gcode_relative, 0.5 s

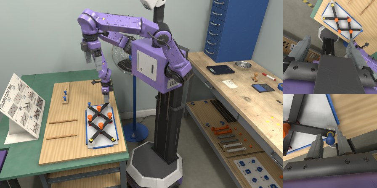R 319 -201 89, 0 0 -100, -61 -79 0, 36. L 521 76 528, 0 0 -100, 0 -100 0, 94. Base. Camera 949 993 1001, -52 -66 -54, -79 61 2

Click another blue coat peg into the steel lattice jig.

T1 G91 G1 X0.8 Y-2.2 Z27.4
